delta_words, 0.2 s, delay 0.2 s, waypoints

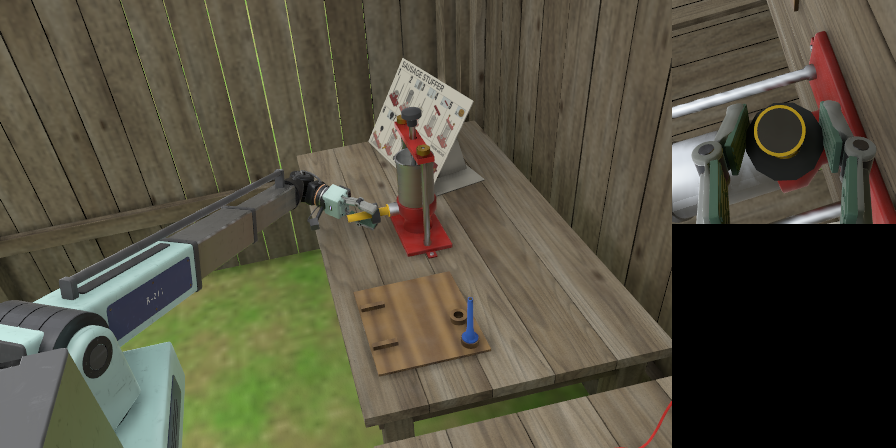R -19 866 1243, 82 18 -54, -4 97 26, 51. Base. Camera 936, -7 57 81, 99 13 0

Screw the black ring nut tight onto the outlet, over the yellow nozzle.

R right 34 up 1 away 6 tipaway 0 close 10 B500500499
